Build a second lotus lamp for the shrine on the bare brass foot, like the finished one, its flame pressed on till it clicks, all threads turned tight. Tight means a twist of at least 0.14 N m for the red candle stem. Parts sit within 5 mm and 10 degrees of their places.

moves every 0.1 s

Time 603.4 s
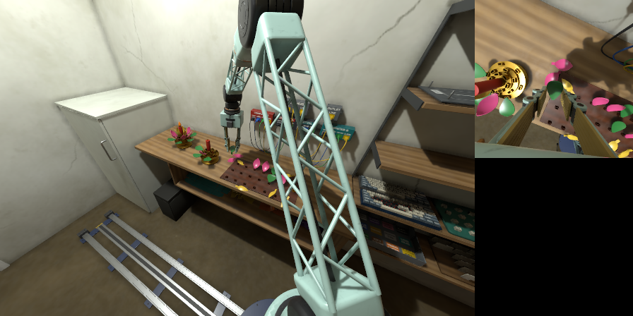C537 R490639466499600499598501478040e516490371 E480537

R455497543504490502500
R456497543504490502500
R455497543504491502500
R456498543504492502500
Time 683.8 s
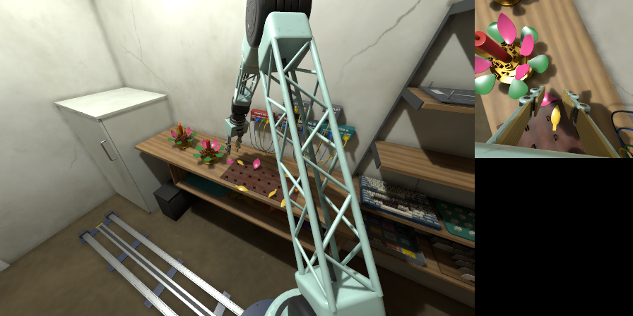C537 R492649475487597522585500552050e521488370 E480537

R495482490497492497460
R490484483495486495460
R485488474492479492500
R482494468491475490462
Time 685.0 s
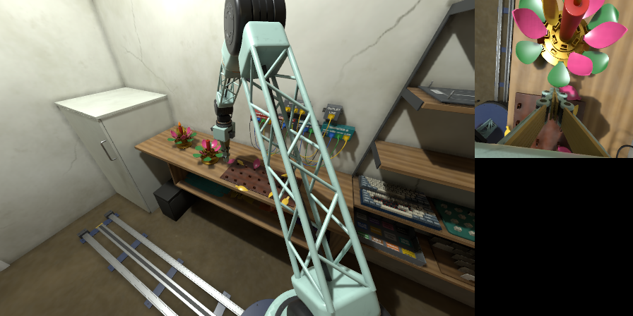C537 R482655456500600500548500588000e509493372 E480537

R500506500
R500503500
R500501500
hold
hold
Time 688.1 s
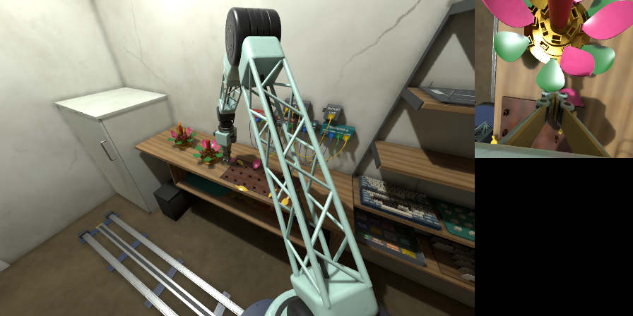C537 R484664461500600500548500588000e509499378 E480537

R503500505
R503500505
R503499506
R503500506
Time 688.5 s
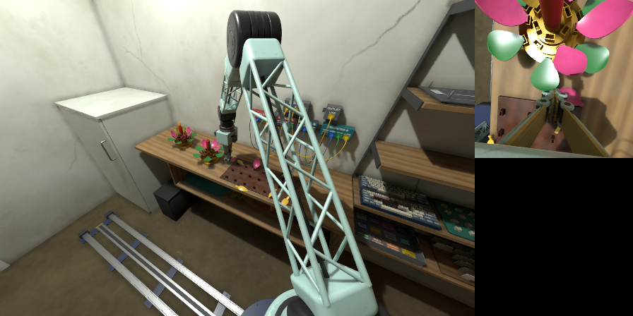C537 R485664463500600500548500588000e510500379 E480537

R503500505
R503500505
R503500505
R503500505
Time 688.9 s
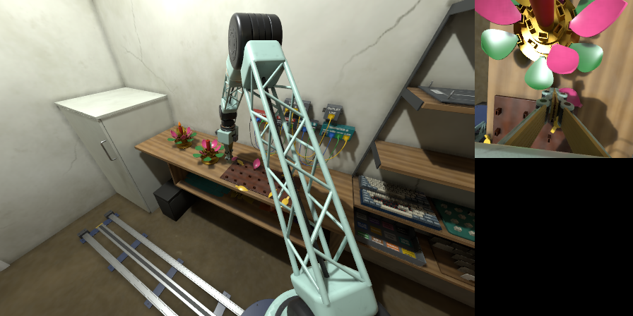C537 R487664465500600500548500588000e510501380 E480537

R502500505
R503500506
R503501506
R503501505
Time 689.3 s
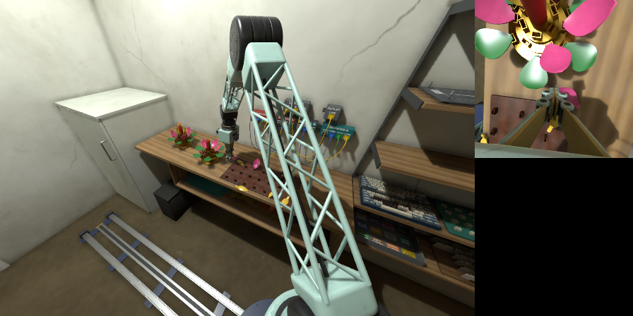C537 R488664467500600500548500588000e511502381 E480537

R502501505
R503500505
R503500506
R503500505
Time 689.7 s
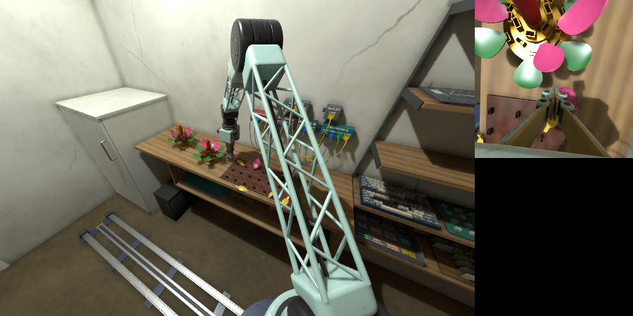C537 R489665469500600500548500588000e512504382 E480537

R503499506
R503499505
R503500505
R503501505
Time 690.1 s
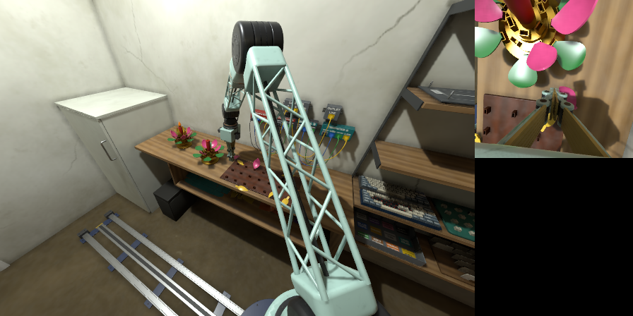C537 R490665471500600500548500588000e513505383 E480537

R502500505
R501499503
hold
hold
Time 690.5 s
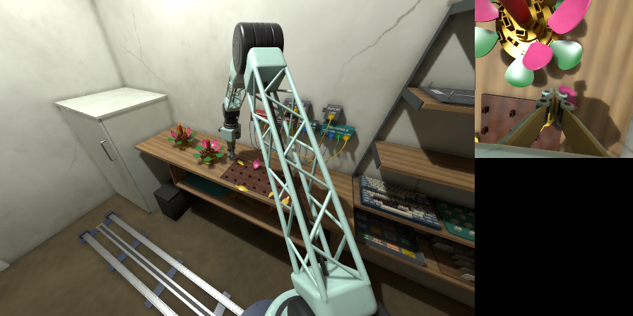C537 R491664472500600500548500588000e513505384 E480537

hold
R499499499
R499497498
R499492498
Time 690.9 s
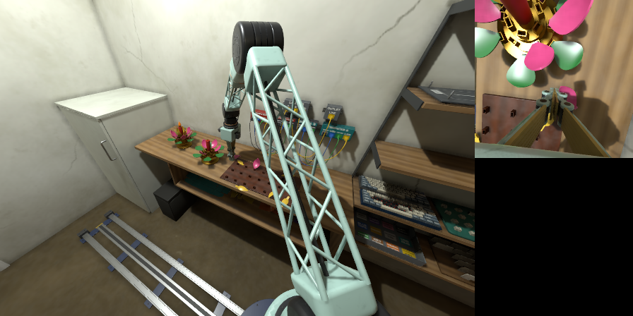C537 R490664472500600500548500588000e513505383 E480537

R500488499500500500540
R500484500500500500540
R500482500500500500540
R500481500499500500540
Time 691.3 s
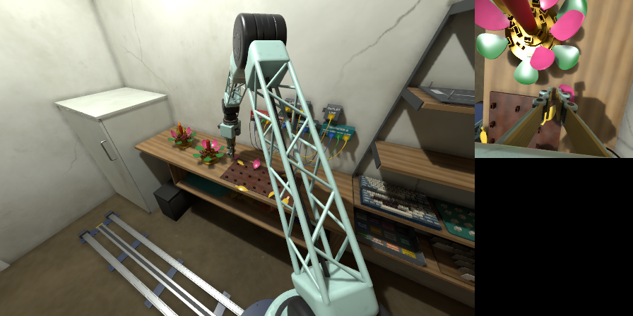C537 R490657472500600500548500588016e513501381 E480537

R500481500499500500540
R500483500
R500486499
R500493500
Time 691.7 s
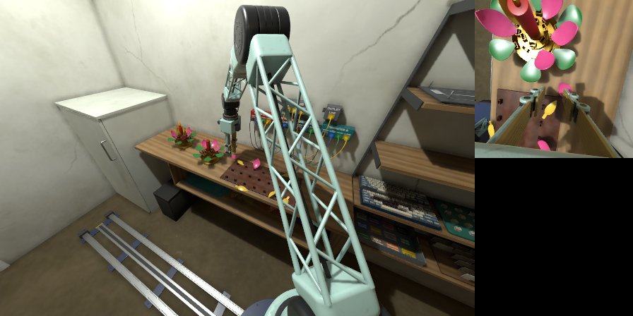C537 R490650472500600500548500588049e514498378 E480537

hold
hold
hold
hold
R503496502501498499500
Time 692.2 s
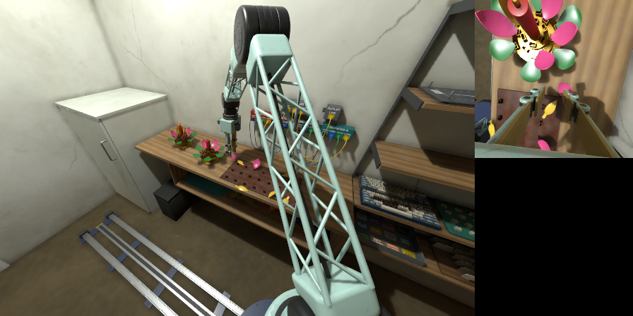C537 R490650472500600500548500588049e514498378 E480537

R507492505501494497467
R511493508501487492500
R514497510502481486500
R515501512502475481500
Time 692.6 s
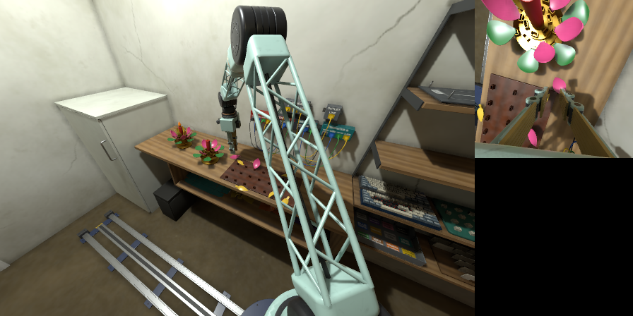C537 R495648475512599503529494596024e512498378 E480537

R517502513500471478500
R518505514498470476500
R518504514497472476500
R516506512497477479500
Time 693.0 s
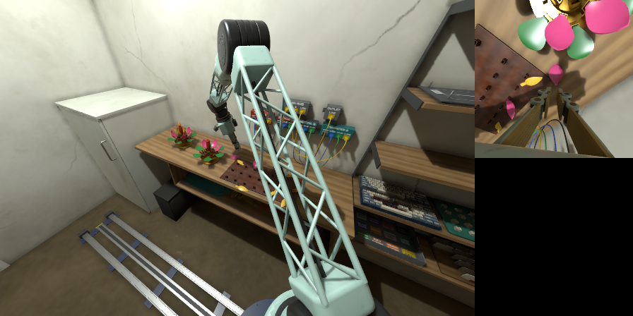C537 R503649481538592509487496599016e503504380 E480537

R514509511497483483500
R509511507499490489500
R504511503
R502508501
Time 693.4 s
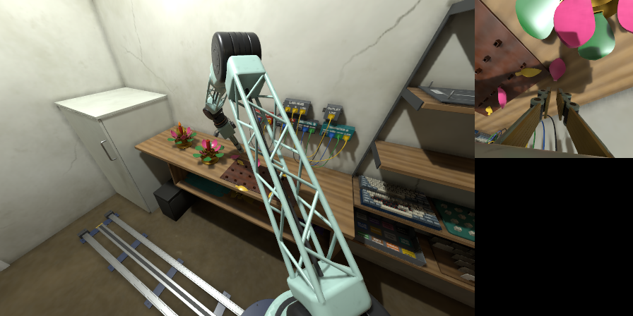C537 R506653483548587512475500597016e498510383 E480537

R501505500
R500503500
hold
hold
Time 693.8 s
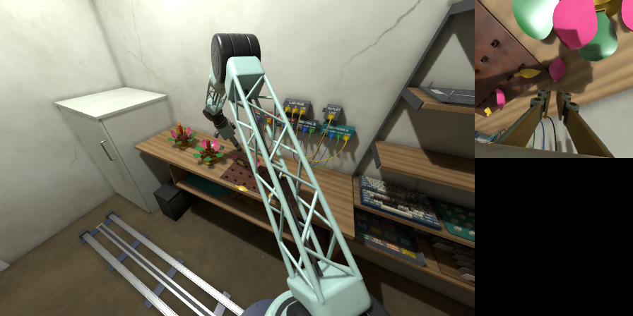C537 R506655483548587513475500597016e498511383 E480537

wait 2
R500502500
R500505500500501500500
R500511500
R500515500
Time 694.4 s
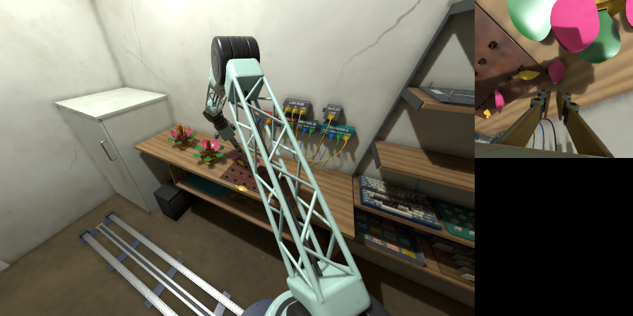C537 R506658483548587512476500597016e498512384 E480537

R500515500
R500513500500500500500
R500509500
R500507500
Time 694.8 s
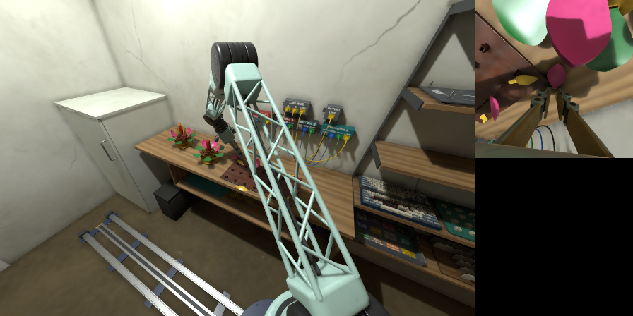C537 R506662483549587512476500597016e497515386 E480537

R500504500
hold
R500501500
R500501500500500500492
hold
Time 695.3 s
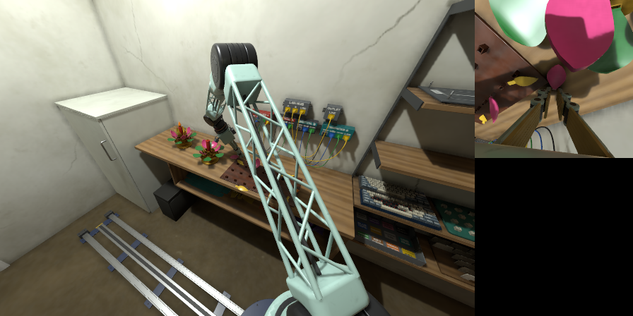C537 R506663483549587512476500597016e497516386 E480537

hold
hold
hold
hold
R500500500500500500497
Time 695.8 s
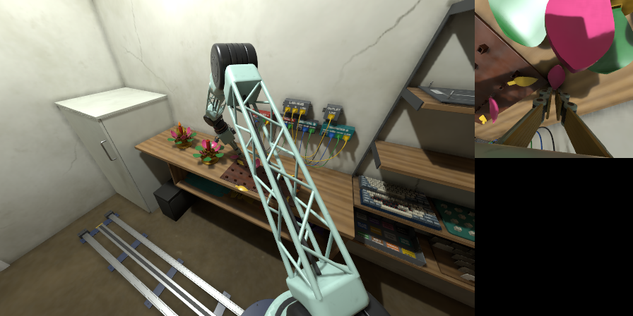C537 R506663483549587512476500597008e497516386 E480537

hold
hold
R500495500
R500491500500501500500
R498490499500506500500
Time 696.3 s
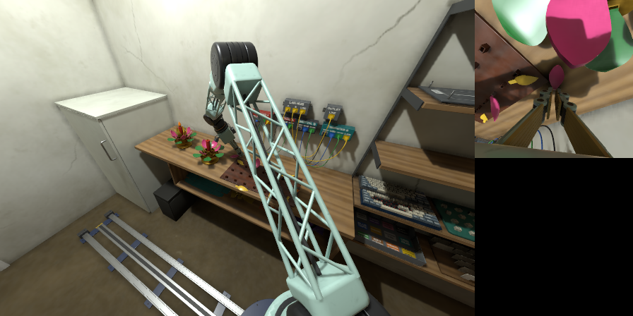C537 R506661483549587512476500597007e497515386 E480537

R496494500500512500500
R494498500500515500500
R494500500499515500500
R496505500499510500500
